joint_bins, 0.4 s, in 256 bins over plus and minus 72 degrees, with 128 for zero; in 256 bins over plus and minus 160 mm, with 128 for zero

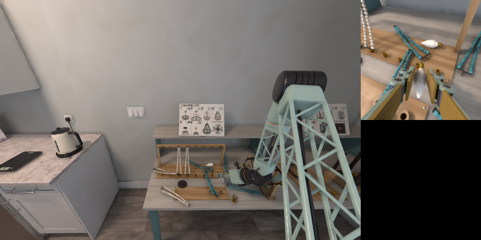R joints 25 53 132 132 48 9, 743 -122 87, 62 32 -71, 29 -94 -17, 31. Torso joints 166. Base. Camera 73 209 881, 91 -1 -42, -1 -100 0

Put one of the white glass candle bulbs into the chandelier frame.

129 120 116 80 104 156 37 128 128 128 128
